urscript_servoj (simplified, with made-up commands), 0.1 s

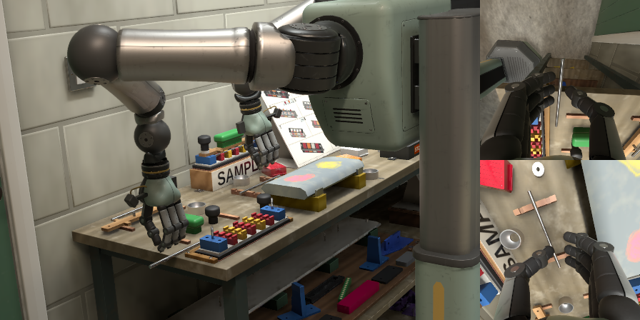R joints 108 31 -131 87 -68 16 -24, 566 -297 92, -8 -14 -99, -97 25 4, 16, tips 0 -19 144, 23 14 146, 0 15 146, -23 14 146. L joints 100 44 -121 114 -65 -3 -24, 464 227 52, 1 -1 -100, 100 -2 1, 16, tips 0 18 145, 23 -16 147, 0 -16 147, -23 -16 146. Torso joints 787. Base. Camera -563 1248 585, 60 -76 -25, -80 -60 -6
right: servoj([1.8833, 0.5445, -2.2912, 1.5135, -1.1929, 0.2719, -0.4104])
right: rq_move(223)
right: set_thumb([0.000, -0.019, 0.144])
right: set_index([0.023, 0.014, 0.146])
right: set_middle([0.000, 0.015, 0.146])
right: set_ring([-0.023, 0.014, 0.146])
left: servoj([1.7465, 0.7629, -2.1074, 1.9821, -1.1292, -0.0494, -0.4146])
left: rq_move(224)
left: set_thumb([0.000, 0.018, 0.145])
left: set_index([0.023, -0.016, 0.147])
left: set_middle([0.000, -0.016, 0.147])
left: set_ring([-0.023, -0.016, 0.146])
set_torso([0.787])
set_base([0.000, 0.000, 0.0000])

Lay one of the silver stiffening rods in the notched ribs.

right: servoj([1.8776, 0.6069, -2.2894, 1.5046, -1.1991, 0.1949, -0.5914])
right: set_thumb([0.000, -0.018, 0.145])
right: set_index([0.023, 0.016, 0.147])
right: set_middle([0.000, 0.016, 0.147])
right: set_ring([-0.023, 0.016, 0.147])
left: servoj([1.7441, 0.7588, -2.1068, 1.9781, -1.1270, -0.0498, -0.4137])
set_base([0.000, 0.000, 0.0003])
